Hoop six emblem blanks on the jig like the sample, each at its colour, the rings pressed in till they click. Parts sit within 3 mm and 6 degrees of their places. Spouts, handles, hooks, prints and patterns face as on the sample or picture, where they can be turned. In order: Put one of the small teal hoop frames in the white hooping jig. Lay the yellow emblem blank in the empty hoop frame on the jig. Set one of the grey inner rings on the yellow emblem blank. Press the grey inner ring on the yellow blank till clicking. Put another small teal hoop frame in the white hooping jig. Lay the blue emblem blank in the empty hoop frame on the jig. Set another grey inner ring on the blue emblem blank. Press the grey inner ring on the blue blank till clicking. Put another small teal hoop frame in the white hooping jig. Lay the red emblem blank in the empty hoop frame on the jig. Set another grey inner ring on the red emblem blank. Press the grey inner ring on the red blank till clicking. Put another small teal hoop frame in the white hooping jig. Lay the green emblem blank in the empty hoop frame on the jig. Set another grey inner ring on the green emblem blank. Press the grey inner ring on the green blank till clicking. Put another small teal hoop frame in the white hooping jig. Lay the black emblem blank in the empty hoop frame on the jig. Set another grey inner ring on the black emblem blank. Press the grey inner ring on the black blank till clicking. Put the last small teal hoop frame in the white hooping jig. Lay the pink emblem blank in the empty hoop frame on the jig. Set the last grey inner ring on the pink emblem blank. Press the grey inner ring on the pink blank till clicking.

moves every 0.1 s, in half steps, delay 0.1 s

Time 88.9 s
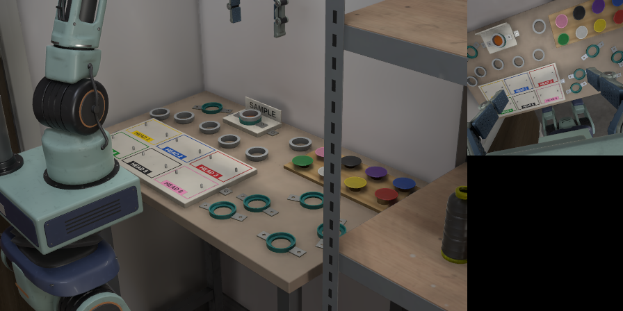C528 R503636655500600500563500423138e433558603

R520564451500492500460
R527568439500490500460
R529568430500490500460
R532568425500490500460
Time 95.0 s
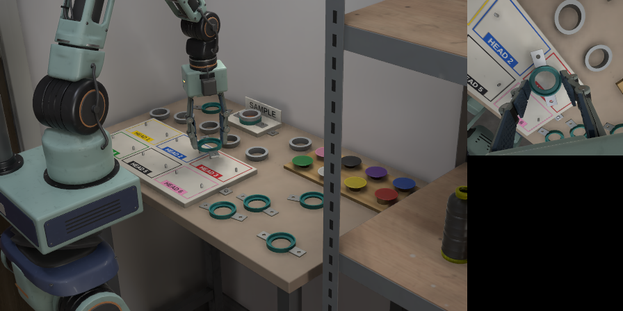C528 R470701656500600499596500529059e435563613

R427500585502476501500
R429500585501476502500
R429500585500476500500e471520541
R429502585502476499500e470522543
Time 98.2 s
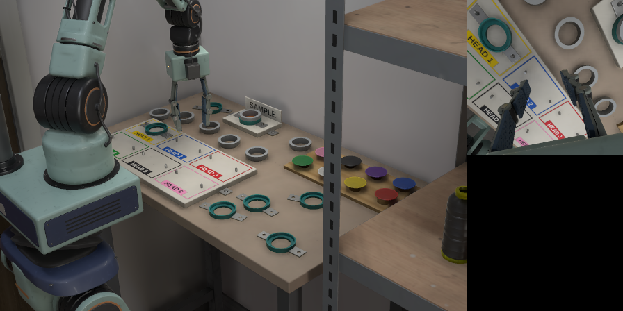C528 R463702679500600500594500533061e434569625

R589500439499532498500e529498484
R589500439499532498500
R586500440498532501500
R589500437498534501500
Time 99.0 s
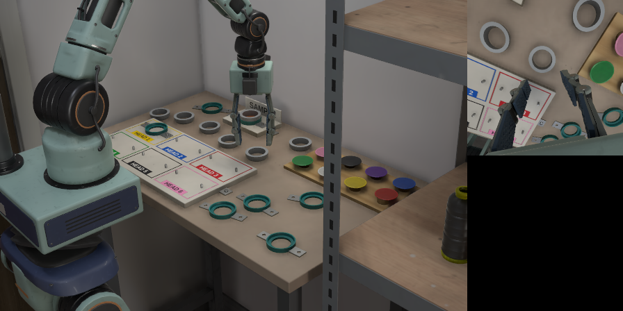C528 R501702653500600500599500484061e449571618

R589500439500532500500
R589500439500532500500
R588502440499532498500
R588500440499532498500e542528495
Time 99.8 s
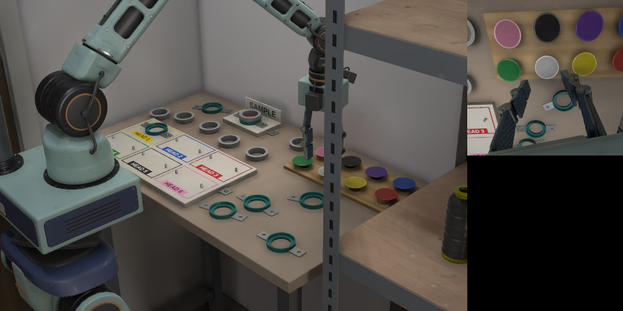C528 R540702626500600500579500439061e470582613

R563516456499524498500
R542524470499518498500
R519516487
hold
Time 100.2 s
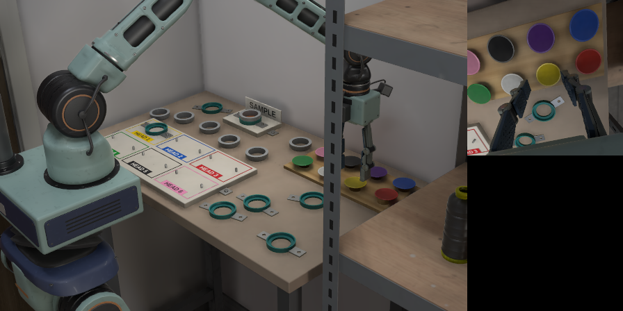C528 R554705616500600500567500426061e479590610

hold
R498500501500500500500
R500500500
hold
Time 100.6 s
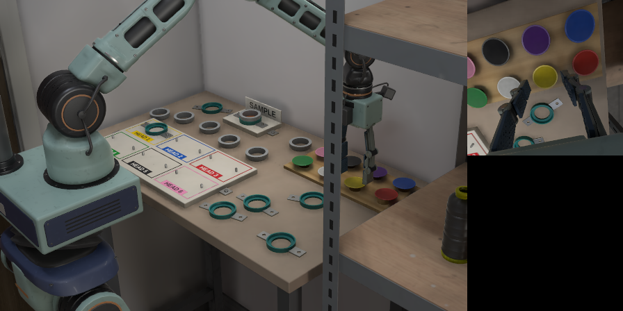C528 R554706616500600500566500425061e479591610

R501502502
R502510501
R502518501
R502518499
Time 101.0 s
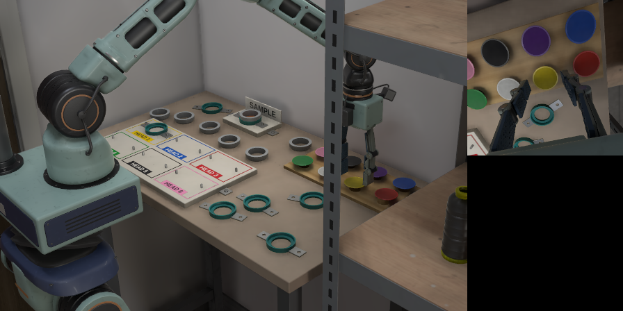C528 R555707616500600500566500425061e480592610

R500514500
R500510500
hold
R500502500
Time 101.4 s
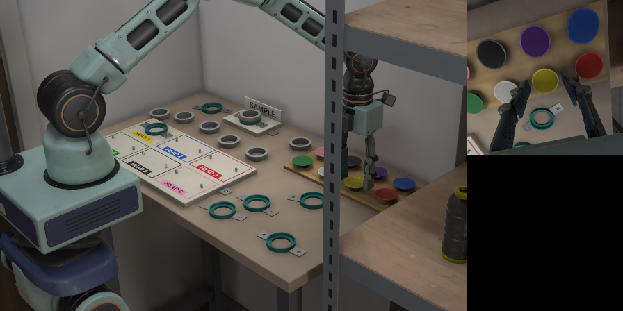C528 R555710616500600500566500425061e481593611

R500500500500500500487
hold
hold
hold
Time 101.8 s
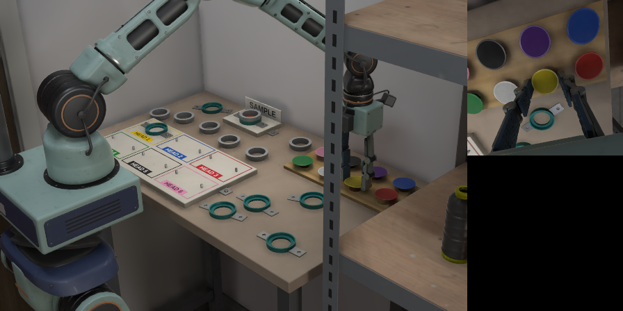C528 R555710616500600500566500425048e481593611

R499496502
R493478506
R484462510
R458460528
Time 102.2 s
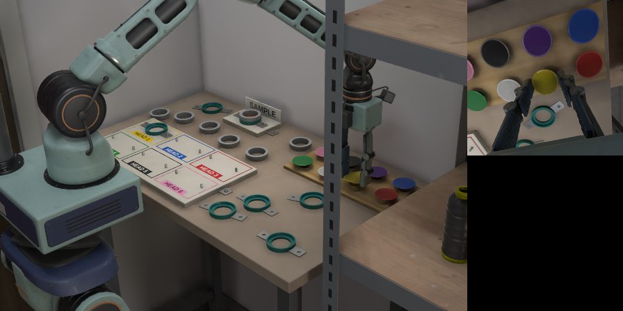C528 R554707617500600500566500425048e480592611

R432470547
R416484559500500500500e439458528
R412494560e440464530
R411500561
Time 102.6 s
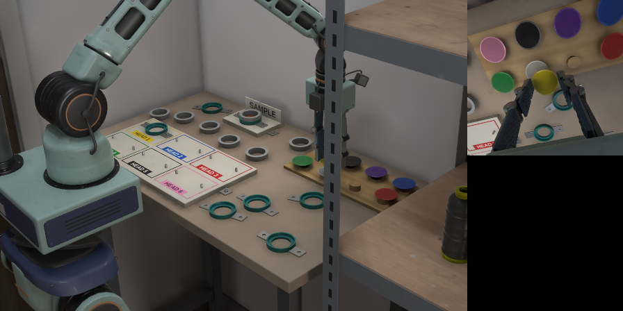C528 R539702627500600500566500425048e469583614

R411500561
R412500560
R412500560
R412500560
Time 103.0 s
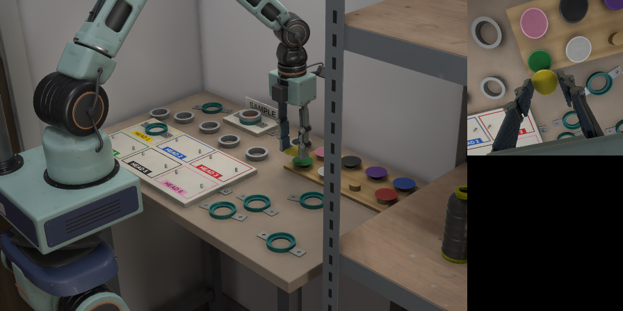C528 R520702640501600500566499425048e457576619

R411500563
R411500561
R412500560
R412500560
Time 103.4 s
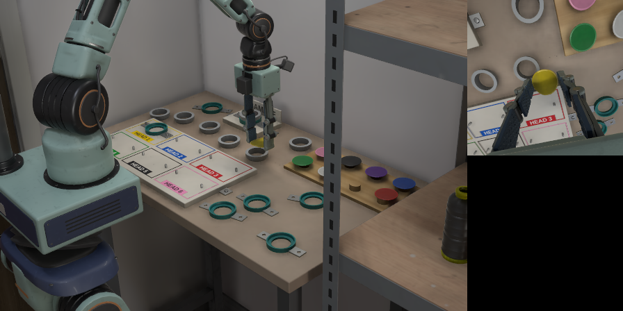C528 R500702654501600500566499425048e445572623

R412500560e447494518
R411500561
R411500563502502501500
R412500560
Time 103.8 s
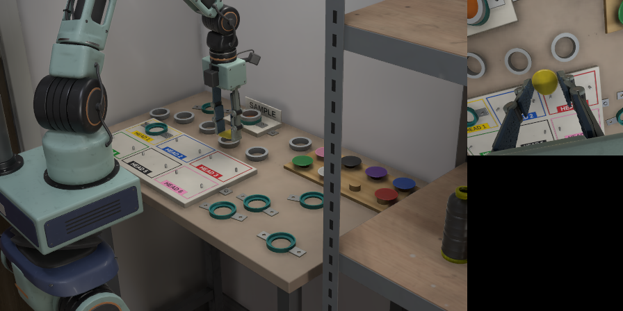C528 R481702667500600500566499425048e434571627

R411500561
R412500560
R412500560
R412500560
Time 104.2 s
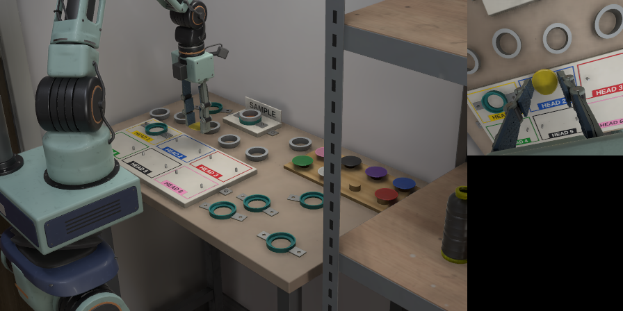C528 R462702680500600500565500424048e424571630

R411502561
R412506560
R416510557e453520527
R435520544e463522526
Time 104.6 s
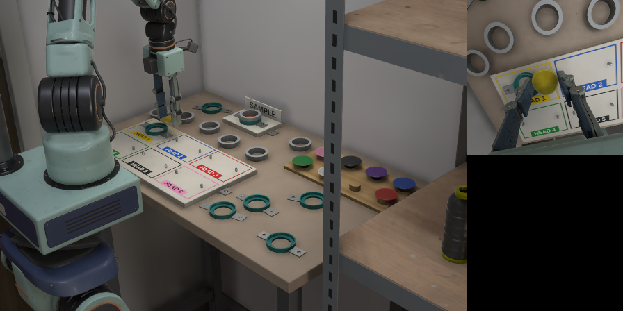C528 R443702693500600500565500424048e415573634

R458526528
R483520513
hold
hold
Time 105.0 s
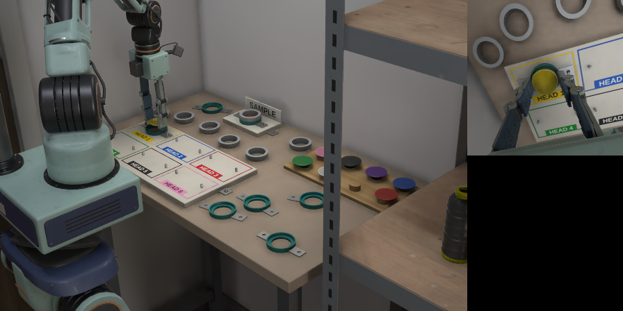C528 R435707698500600500565500424048e409578639

hold
R499504498
R499510496
R499510498
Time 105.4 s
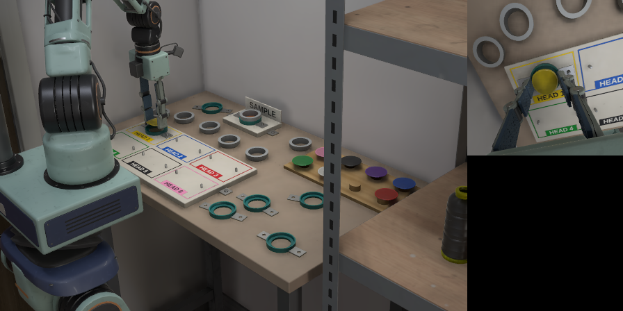C528 R435707698500600500566500424048e410578639

R500508500
hold
R499502498500500500507
hold
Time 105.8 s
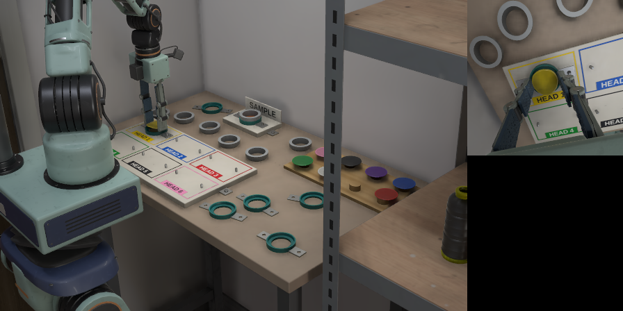C528 R435709698500600500566500424048e410578640

R500500500
hold
R501496502500502500500
R506480507500506500500
